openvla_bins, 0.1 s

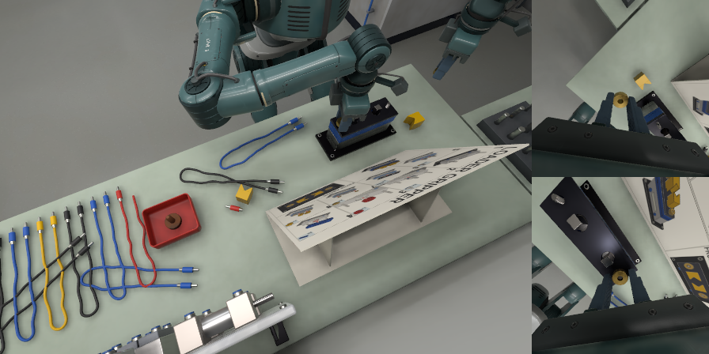R 187 -138 664, 5 41 91, 2 91 -41, 30. L 433 -265 671, 4 41 91, -50 80 -33, 24. Base. Camera 667, -4 -41 -91

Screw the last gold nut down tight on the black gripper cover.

128 128 128 128 127 127 69 128 128 128 128 128 128 0 128 128 128
